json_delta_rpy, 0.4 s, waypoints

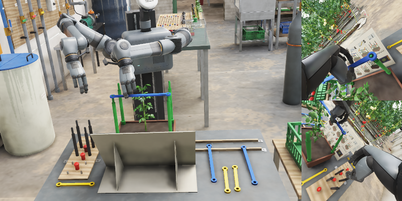R 496 -410 345, -2 1 -100, 99 17 -2, 29, tips 17 24 123, 26 70 125, 6 70 124, -13 40 67. L 649 -211 333, 5 11 -99, -100 9 -4, 2, tips 17 -33 108, 25 -57 109, 6 -45 64, -14 -43 56. Base. Camera 2014 -355 910, -90 16 -40, 21 97 -8

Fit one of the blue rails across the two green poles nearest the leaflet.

{"right": {"position": {"x": 0.2, "y": 0.6, "z": 0.5}, "rotation": {"roll": -0.2, "pitch": 0.0, "yaw": 0.2}, "grip": 0.31, "thumb": {"thumb_x": 0.0, "thumb_y": 0.1, "thumb_z": -0.5}, "index": {"index_x": -0.1, "index_y": 0.3, "index_z": -0.4}, "ring": {"ring_x": -0.3, "ring_y": 1.0, "ring_z": -1.1}}, "left": {"position": {"x": 0.6, "y": 0.1, "z": -5.9}, "grip": 0.00, "thumb": {"thumb_x": 2.4, "thumb_y": -12.5, "thumb_z": -5.9}, "index": {"index_x": -1.0, "index_y": 13.0, "index_z": -9.0}, "middle": {"middle_x": 0.0, "middle_y": 0.0, "middle_z": -0.1}, "ring": {"ring_x": 0.1, "ring_y": 0.0, "ring_z": -0.1}}}
